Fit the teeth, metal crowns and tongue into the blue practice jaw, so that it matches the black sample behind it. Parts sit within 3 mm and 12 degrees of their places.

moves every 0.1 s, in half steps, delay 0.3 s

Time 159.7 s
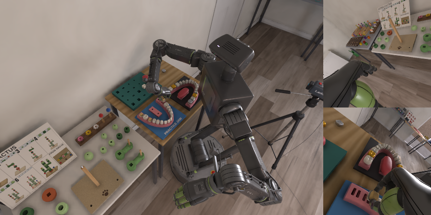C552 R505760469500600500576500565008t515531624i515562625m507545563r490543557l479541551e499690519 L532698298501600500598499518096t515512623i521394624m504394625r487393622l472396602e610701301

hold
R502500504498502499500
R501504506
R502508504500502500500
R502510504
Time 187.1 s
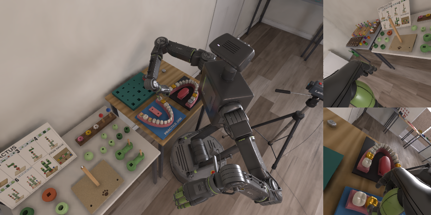C552 R504757475500600500585500553027t515518624i515576626m507543570r490541560l478540555e503687526 L532698298501600500598499518096t515512623i521394624m504394625r487393622l472396602e610701301

R490498556500566500500l501500501
R489500558500566500500
R489500558500566500500r500499501
R489498558500566500500
R489498558500564500500
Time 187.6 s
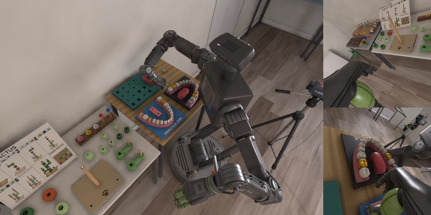C552 R501756491499600499600501497028t515518624i515577626m507543574r490541565l478539559e518687544 L532698298501600500598499518096t515512623i521394624m504394625r487393622l472396602e610701301

R489498558500566500500
R489500555500566500500
R489500555500566500500
R489498555500564500500
R489498555500564500500
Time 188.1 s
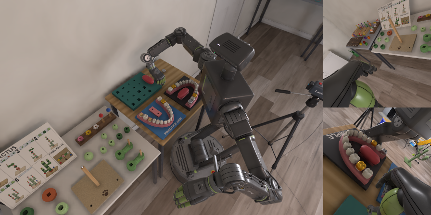C552 R498756506499600499579500439028t515518624i515577626m507543574r490540566l479539560e536688556 L532698298501600500598499518096t515512623i521394624m504394625r487393622l472396602e610701301

R488498557500566500500
R489498555500566500500
R489498555500566500500e564508510
R488500557502564501500e560510507
R488500557502564501500e558510503
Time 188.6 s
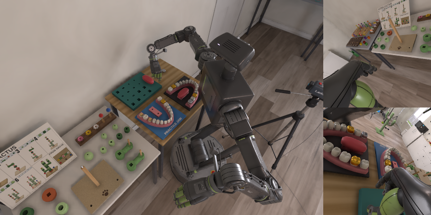C552 R495756521500600499529500404028t515518624i515577626m507543574r490540566l479539560e553689562 L532698299501600500598499518096t515512623i521394624m504394625r487393622l472396602e610701301

R489498555500566500500
R489498555500566500500
R489500555500564500500
R487498554500564500500
R487498554502566501500
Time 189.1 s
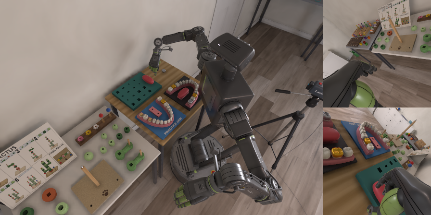C552 R491756538500600500463500407028t515518624i515577626m507543574r490540566l479539560e570691564 L532698299501600500598499518096t515512623i521394624m504394625r487393622l472396602e610701301

R489498555502566501500
R489498555500566500500
R487498554500566500500
R486498556500566500500e516488499
R486500556500566500500
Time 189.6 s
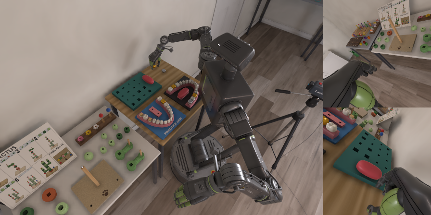C552 R489756552500600500420500440028t515518624i515577626m507543574r490540566l479539560e579690564 L532698299501600500598499518096t515512623i521394624m504394625r487393622l472396602e610701301

R487504554500566500500
R488510553500566500500
R488516550500566500500
R487528544500566500500e476502503
R490540536500562500500e473514504
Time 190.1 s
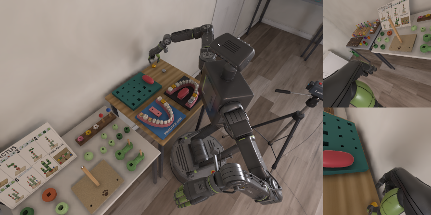C552 R486756569500600500400500504028t515518624i515577626m507543574r490540566l479539560e581684563 L532698299501600500598499518096t515512623i521394624m504394625r487393622l472396602e610701301

R493546524500546500500
R497544512500528500500
R498528503
R500510500
hold
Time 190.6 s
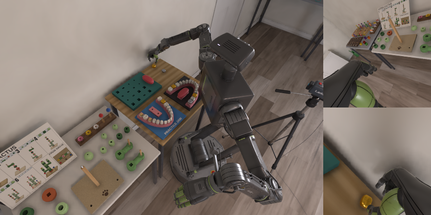C552 R483766578500600500414500552028t515518624i515577626m507543574r490540566l479539560e573686564 L532698299501600500598499518096t515512623i521394624m504394625r487393622l472396602e610701301

hold
R508510496500488500500t500501500i500498499
R513522492501478498500t500505500i500493499m500500499r500500499l500500499
R511530495501482498500t500500501i500499500m499500500r500501500l500501500
R502530497t499500500
